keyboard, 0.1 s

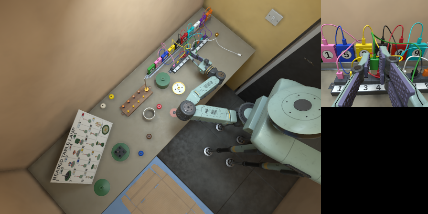R 232 1291 665, -68 16 72, 73 0 69, 16. Base. Camera 1440, 1 97 23, 100 -1 0

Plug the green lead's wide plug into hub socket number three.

> a7 f11 s4 i1 q1 j1 x16
